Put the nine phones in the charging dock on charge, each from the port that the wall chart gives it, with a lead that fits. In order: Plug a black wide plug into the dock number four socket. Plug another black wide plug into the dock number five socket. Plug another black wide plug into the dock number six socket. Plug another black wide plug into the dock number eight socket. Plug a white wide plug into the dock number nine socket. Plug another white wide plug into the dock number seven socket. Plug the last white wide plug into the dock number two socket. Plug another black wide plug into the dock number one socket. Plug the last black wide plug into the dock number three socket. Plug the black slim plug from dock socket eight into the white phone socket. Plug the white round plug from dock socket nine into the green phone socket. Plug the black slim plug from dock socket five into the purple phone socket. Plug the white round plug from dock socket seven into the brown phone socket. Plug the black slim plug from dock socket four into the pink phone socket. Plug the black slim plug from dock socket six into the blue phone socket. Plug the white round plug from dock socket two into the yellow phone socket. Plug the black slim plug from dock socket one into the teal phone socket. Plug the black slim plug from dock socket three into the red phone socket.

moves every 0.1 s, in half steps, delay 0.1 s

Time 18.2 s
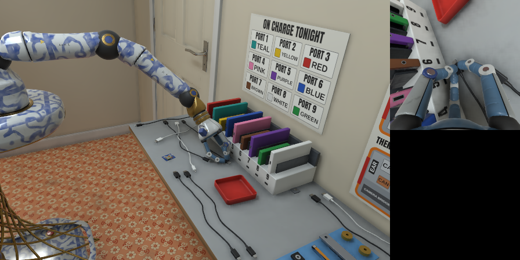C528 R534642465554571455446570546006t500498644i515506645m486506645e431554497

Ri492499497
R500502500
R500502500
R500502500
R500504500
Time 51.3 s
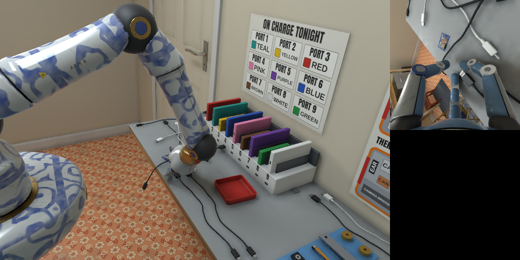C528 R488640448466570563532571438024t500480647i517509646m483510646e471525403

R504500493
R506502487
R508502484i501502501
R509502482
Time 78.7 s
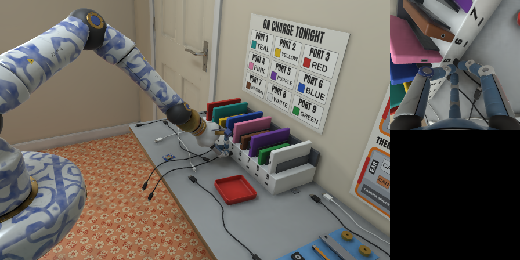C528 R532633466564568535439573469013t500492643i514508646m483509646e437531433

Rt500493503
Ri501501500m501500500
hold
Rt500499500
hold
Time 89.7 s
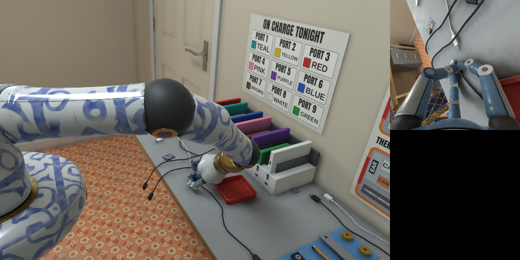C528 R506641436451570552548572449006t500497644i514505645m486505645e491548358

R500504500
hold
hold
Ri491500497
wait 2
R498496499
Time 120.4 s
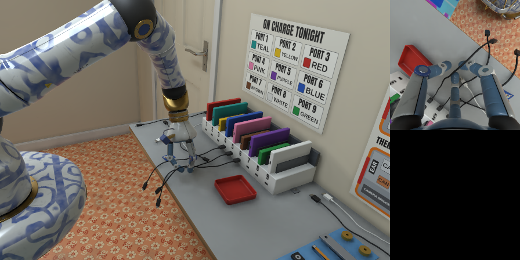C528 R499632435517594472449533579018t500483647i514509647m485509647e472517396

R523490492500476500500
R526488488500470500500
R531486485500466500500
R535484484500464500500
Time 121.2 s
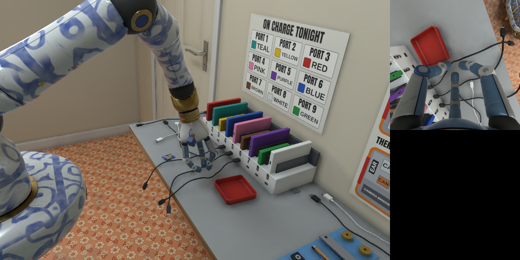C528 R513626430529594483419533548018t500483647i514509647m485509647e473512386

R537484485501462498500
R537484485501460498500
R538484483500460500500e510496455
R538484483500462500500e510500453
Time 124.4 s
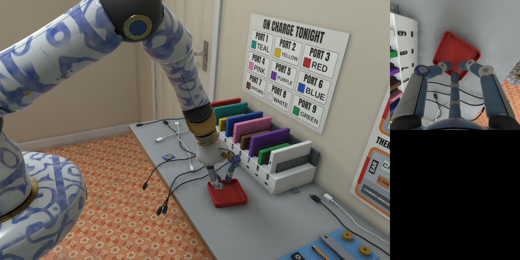C528 R525630418533594507408533481017t500484647i514508647m485508647e478511366

R459506547500484500500t500505500
R450508555500480500500t500503499i496497498m505497498
R444508562500478500500t500510495i487493492m514492492
R442510561502478501500t500501500i499500500m501500500
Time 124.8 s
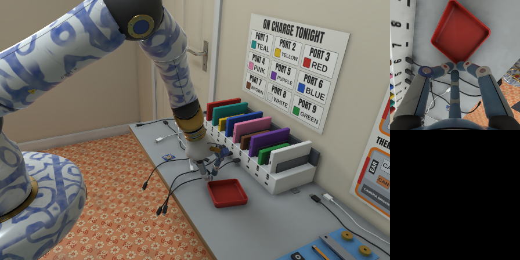C528 R516632429531594511411533469005t500489646i510505645m491505646e478512370

R451516553502480501500m497502502
R463524540500486500500t500498502
R479532523500492500500i501501501
R491536510t500496500i503502501m497502500
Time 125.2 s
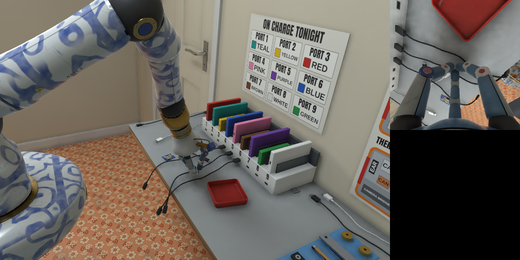C528 R506636439530594515416534458005t500489647i509505646m491505646e477514378

R494532500t500491500i508504501m492504501
R490522497t500486500i512507500m488507500
R485510496t500484500i514508500m486508500
R481502495i512508500m488508500
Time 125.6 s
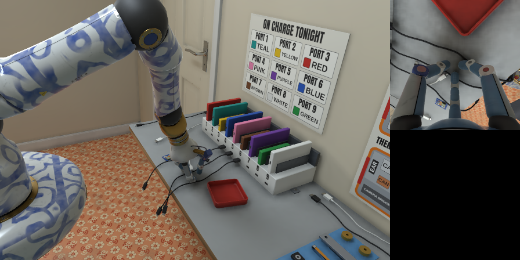C528 R504642439530594516416534458023t500478647i516508645m484508646e479518381

R478502496i511508501m489508501
R476502496i509507502m491507502
R476502496i507507502m492506502
R477502494i506507502m493506502
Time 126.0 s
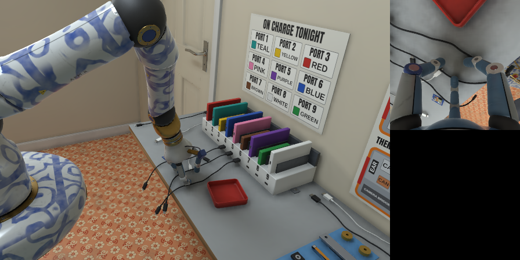C528 R500641438530594516416534458043t500470647i526513645m474513645e478517381

R475502493i505507502m495506502
R474502495i504507502m496507502
R474502495i503507502
R474504495i502507502m498508502
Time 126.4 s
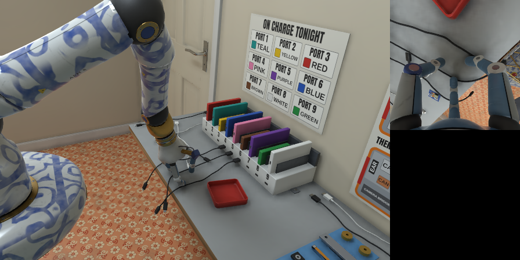C528 R496641437530594516416534458047t500470647i529514646m471513646e477515381

R474504495i501507502
R472502495i500507502m498510502
R472500495i500508502m498511502
R476498496i499507502m499512502
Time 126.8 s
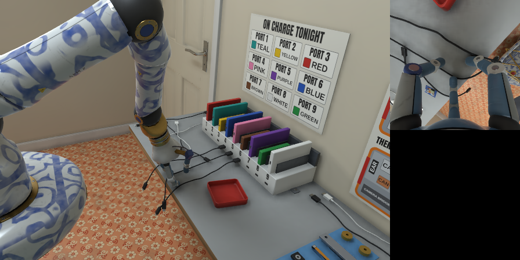C528 R491640437531594516416534458046t500470647i529515647m473512646e477515381

R486488498m499509501e496492493
R494474498i499504501m499503500e490480489
R501458498i499498499m501496499e481466487
R501450498i499495499m502494499
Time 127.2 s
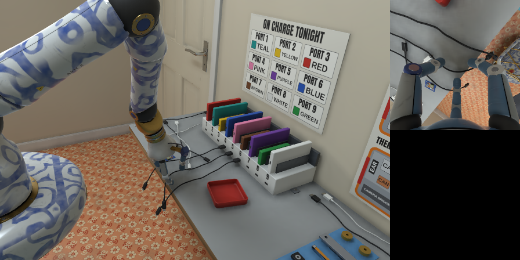C528 R489637436530594516416534458051t500470647i528521648m472522648e475512380

R500448500i499494499m502495499
R499452502i499496499m501497499
R500472500
hold
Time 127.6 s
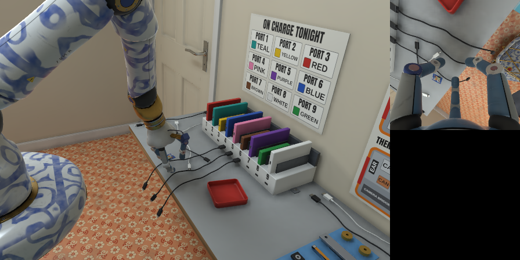C528 R489626436530594516416534458045t500470647i527515647m474516646e470503377

hold
hold
hold
R500498500
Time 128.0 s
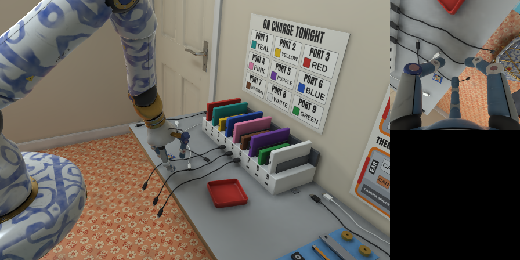C528 R489626436530594516416534458045t500470647i526515647m474515646e469503377

hold
hold
hold
hold
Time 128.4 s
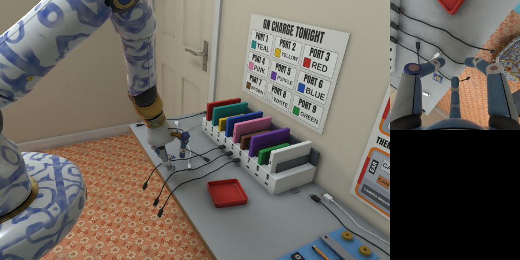C528 R489626436530594516416534458045t500470647i526515647m474515646e469502377

hold
hold
hold
hold
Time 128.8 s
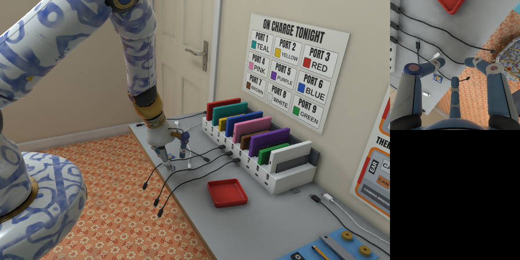C528 R489626436530594516416534458045t500470647i526515647m474515646e469502377

R500480500
R500460500
R498450499
R501456498
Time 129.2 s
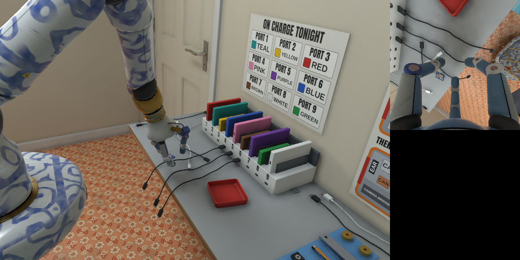C528 R489621436530594516416534458045t500470647i526515647m474515646e467499376

R500472500
R500490500
hold
hold
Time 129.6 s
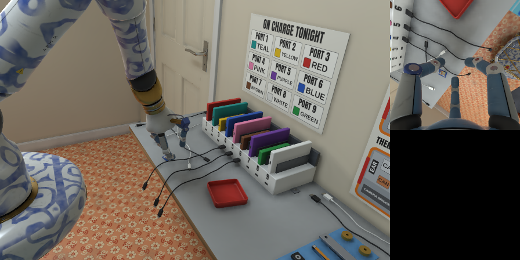C528 R488616436530594516416534458045t500470647i526515647m474515646e463495373

B500499500
B502495500
B506486500
B511476500
B515467500
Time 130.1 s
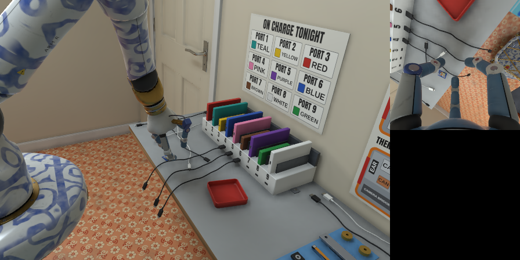C528 R490616434530594516416534457045t500470647i526515647m474515646e466495371

B518458500
B521451500
B524445500
B526440500
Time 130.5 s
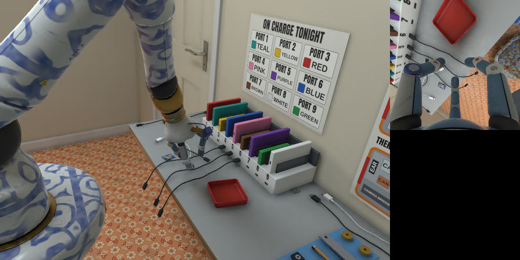C528 R505616422530594516416534458045t500470647i526515647m474515646e480495360

B527437500
B527436500
B527438500
B526440500
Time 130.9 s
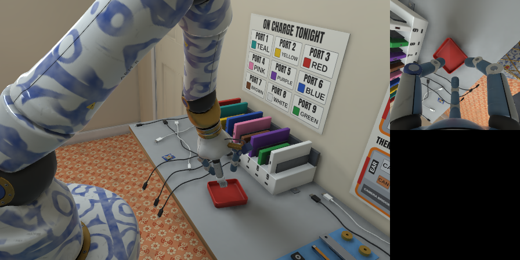C528 R527616404530594516416534458045t500470647i526515647m474515646e502495342

B524444499
B521450499
B519458500
B515466500
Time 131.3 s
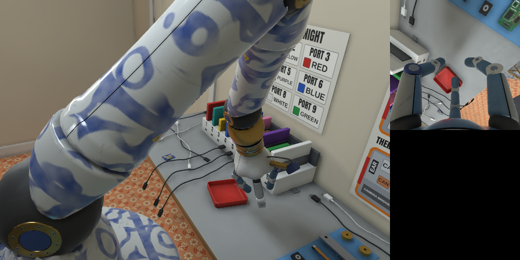C528 R547616388530594516416534458045t500470647i526515647m474515646e522496325

B511475500
B506485500
hold
hold
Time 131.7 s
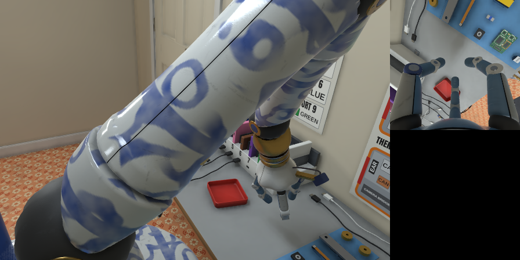C528 R557616380530594516416534458045t500470647i526515647m474515646e531496318

hold
hold
hold
hold
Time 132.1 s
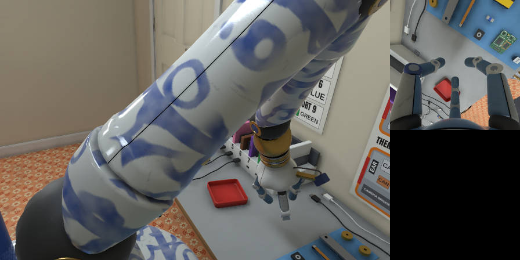C528 R557616380530594516416534458045t500470647i526515647m474515646e531495318

R509502504502494499500t500505500i496498500m503498500
R518504509505488497500
R527504513508482494500t500505500i495498500m503498500
R535504517508478492500t500504500i496498500m503498500
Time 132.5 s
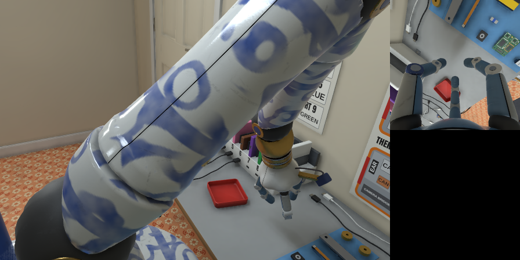C528 R558617381530594519418535455039t500473647i524514647m476514646e532496317

R540506521510472492500m503498500
R546508522513470491500t500503499i496498499m503498499
R548508523513468489500t500508497i490494496m509495497
R548508523513468489500t500499500i501500500m501499501
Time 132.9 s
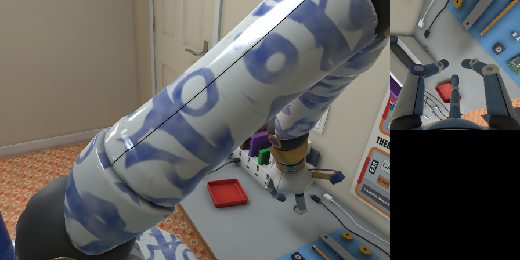C528 R567618386530590531430543443031t500477646i520512647m479512646e536500315

R549508525515468491500t500497501i503501501
R552508524515468491500
R552508524513468489500
R549508525513468489500
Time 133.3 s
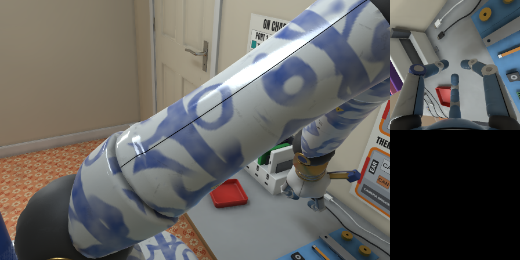C528 R577620392527585546448553433029t500477646i519511646m481511647e542506313

R551508526515466490500
R551508526515466490500
R552508524513468489500
R549510525513470491500
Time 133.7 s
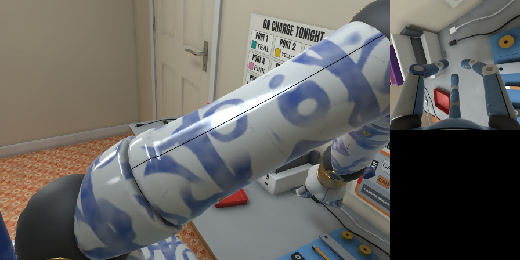C528 R587622398520578560469563429030t500477646i520511646m480511647e547513313

R543516526512474493500
R535524526510478492500
R523530525
R511534521502496499500
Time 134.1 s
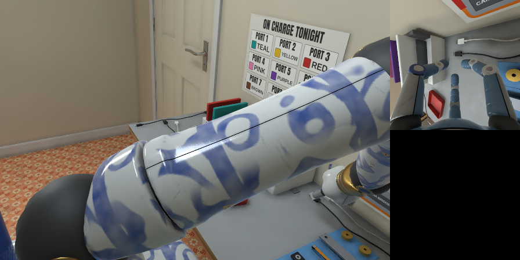C528 R596625404511571569487570430030t500477646i520511646m480511647e551523317

R503522513
hold
R500500500
hold
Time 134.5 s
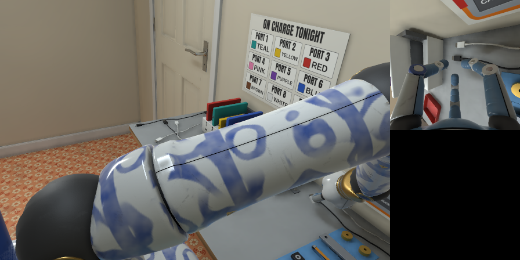C528 R597630407510571570488571430030t500477646i520511646m480511647e553528319

R500500500
hold
hold
hold
R502504509500498500500
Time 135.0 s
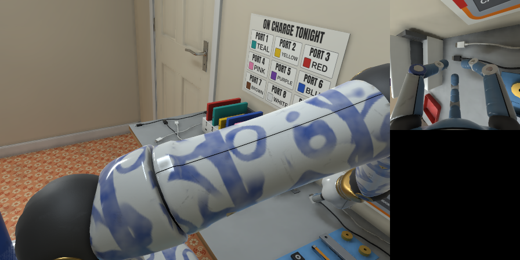C528 R597630407511571570488571430030t500477646i520511646m480511647e553528319

R501512519500494500500
R502520532500492500500
R504526538500490500500
R506526539501490498500
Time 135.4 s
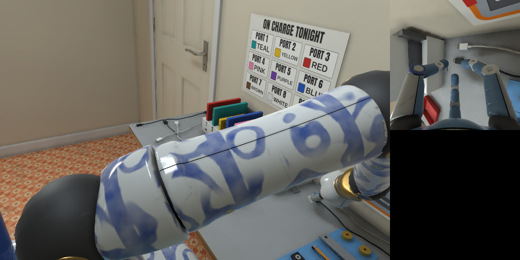C528 R598633412507571570491571430030t500477646i520511646m480511647e553532323

R505526535501492498500
R503522521
R501520511500498500500
R501518502
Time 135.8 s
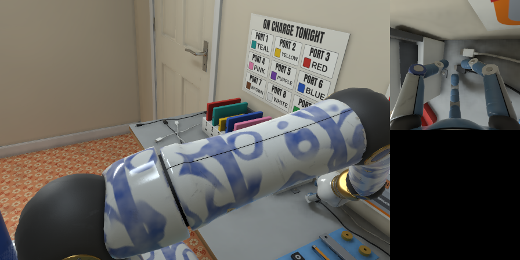C528 R598638418504570571495571430030t500477646i520511646m480511647e553539330

R500518500
hold
R500502500m500501500
Rm500502500
Ri501501501
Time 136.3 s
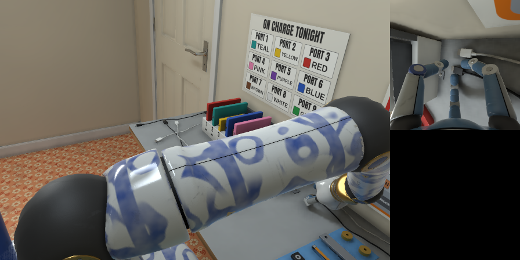C528 R598641418504570571496571430029t500477646i520510646m480510646e553542331

Rt500503500i498500500m503500500
Rt500505500i496499500m504499500
Ri496499500m504499500
Rt500505500i496499500m504498500
R500500500t500505500i496498500m504498500
Rt500505500i500501500m500501500
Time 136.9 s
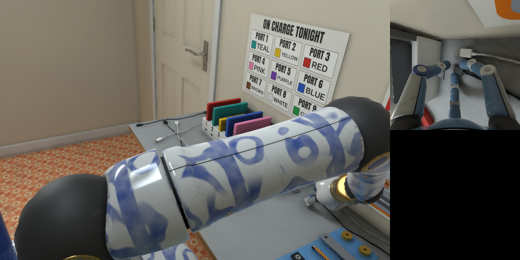C528 R598641418504570571496571430021t500482646i517509646m484509647e553542331

Rt500505500
Rt500505500
Rt500505500
Rt500505500
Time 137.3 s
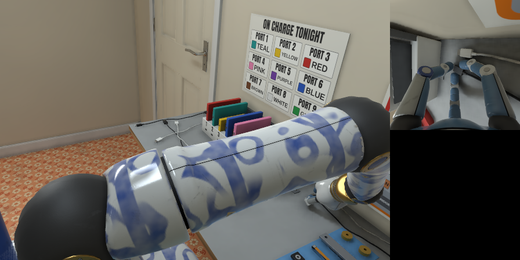C528 R598641418504570571496571430017t500489647i517509646m483509647e553542331

Rt500505500
Rt500501499i498499499m503499499
Rt500503497i494497497m507497497
Rt500504497i491495496m510495496
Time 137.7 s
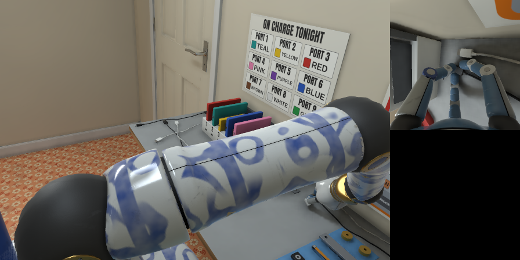C528 R598641418504570571496571430013t500494646i517509646m483509647e553542331

Rm509496496
hold
hold
R500500500
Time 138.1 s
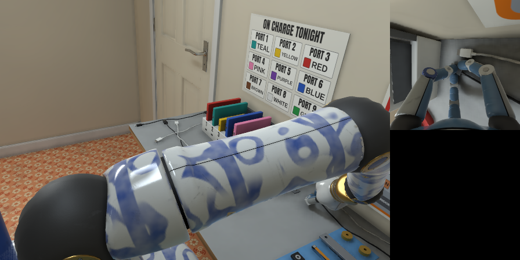C528 R598641418504570571496571430007t500497644i515506645m486505645e553542331

hold
R500502500
hold
R500502500
R500504500
hold
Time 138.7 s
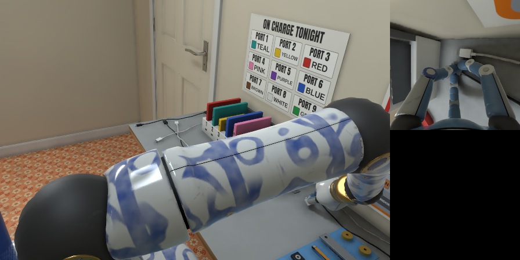C528 R598641418504570571496571430007t500497644i515506645m486505645e554543331

R498502499i492499497
hold
hold
R500496500
R500488500
